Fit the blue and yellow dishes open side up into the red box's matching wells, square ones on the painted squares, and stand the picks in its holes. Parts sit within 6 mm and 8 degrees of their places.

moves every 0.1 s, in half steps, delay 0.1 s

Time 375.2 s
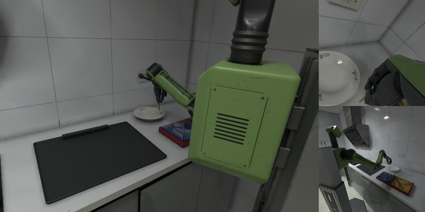C521 R516596524502600502548497588005t515538625i524559626m506556625r490543556e561580462

R499500498500500500500 B500500437
B500500448
R497498499 B500500460
B500500473
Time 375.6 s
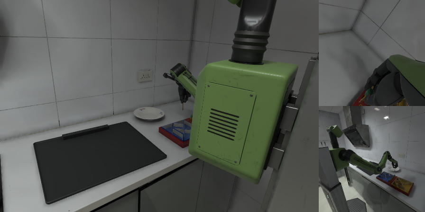C521 R545596528502600502562497579005t514537625i524558626m506556625r490543556e576581460

R497500499 B500500487
R497500499
hold
hold
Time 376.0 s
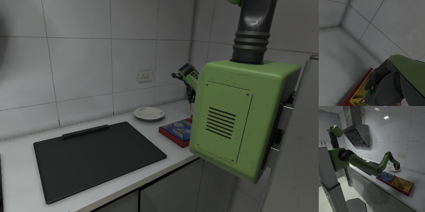C521 R554596529502600502566497575005t514537625i524558626m506556625r490543556e581581459

hold
hold
R497516499501502502500
R495534498504502503500
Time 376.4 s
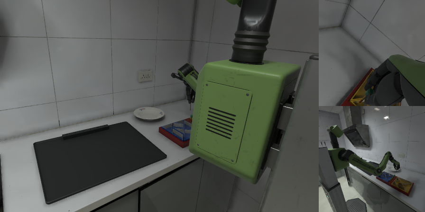C521 R553597529502600502566497575005t514537625i524558626m506556625r490543556e581581459

R495542498504504503500
R496538497504504503500
R498536496504504503500
R498534496504502503500
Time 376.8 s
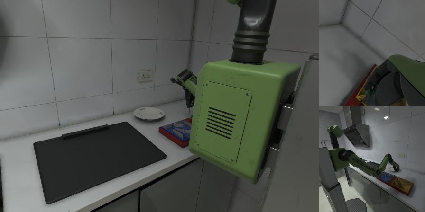C521 R552605528500600504568497574005t514537625i524558626m506556625r490543556e582584457

R496528497502502504500
R496526497502502504500
R498518496
R499512498t504511496
